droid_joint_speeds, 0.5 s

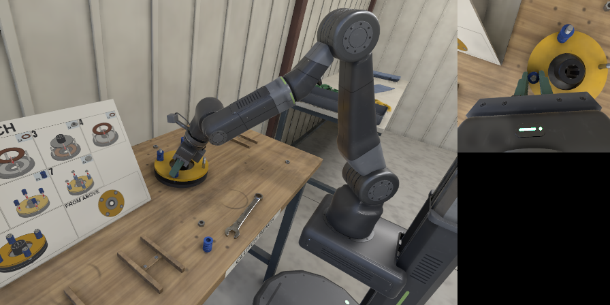R joints -41 37 90 -15 31 -151, 554 313 63, 38 16 -91, 39 -92 0, 21. Torso joints 411. Base. Camera 71 816 536, 45 -75 -49, -81 -57 13

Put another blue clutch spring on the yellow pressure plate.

[0.00, -0.02, 0.00, 0.01, 0.02, -0.01, 0.68, 0.000, 0.000, 0.000, 0.000]
